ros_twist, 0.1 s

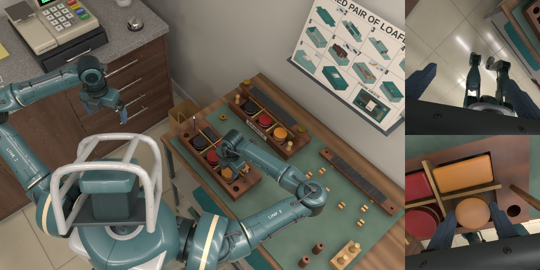R 410 -192 80, 0 0 -100, -57 -82 -1, 52. L 356 216 344, 0 0 -100, 0 -100 0, 110. Base. Camera -206 -276 1254, 53 16 -83, 28 -96 0

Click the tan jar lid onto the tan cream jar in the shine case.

right_twist: {linear: {x: 0.000, y: 0.000, z: 0.000}, angular: {x: 0.00, y: 0.00, z: 0.00}}
right_gripper: {position: 0.067}
left_twist: {linear: {x: 0.000, y: 0.000, z: 0.000}, angular: {x: 0.00, y: 0.00, z: 0.00}}
left_gripper: {position: 0.110}
cmd_vel: {linear: {x: 0.000, y: 0.000}, angular: {z: 0.00}}
